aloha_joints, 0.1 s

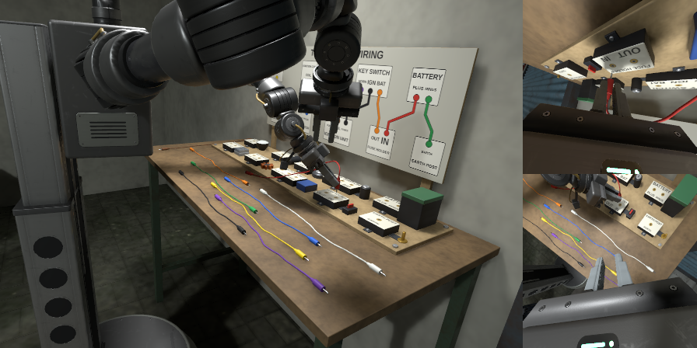R joints 120 72 -97 120 -71 24 88, 466 -346 274, 27 46 -85, 87 -50 0, 20. L joints 97 -11 -121 76 -34 -24 -36, 641 -153 87, 60 -39 -69, 54 84 0, 11. Torso joints 738. Base. Camera 102 -934 415, 34 88 -33, 94 -34 6
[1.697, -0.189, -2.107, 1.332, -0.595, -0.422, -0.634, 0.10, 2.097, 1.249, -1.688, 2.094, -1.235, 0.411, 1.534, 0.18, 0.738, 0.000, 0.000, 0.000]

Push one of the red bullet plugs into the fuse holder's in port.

[1.692, -0.190, -2.109, 1.329, -0.591, -0.424, -0.635, 0.00, 2.097, 1.249, -1.688, 2.094, -1.235, 0.411, 1.534, 0.18, 0.738, 0.000, 0.000, 0.000]
